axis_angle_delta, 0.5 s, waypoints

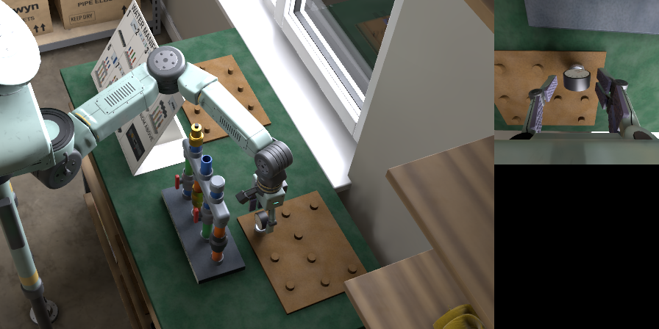R 706 -209 826, 0 0 -100, -3 100 0, 68. Base. Camera 121 -1113 2431, 30 53 -79, 91 -40 8

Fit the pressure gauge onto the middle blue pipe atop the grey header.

position: 0.0 0.0 -1.6; rotation: -0.11 -0.20 0.97 0.5
base: 0.0 0.0 0.0
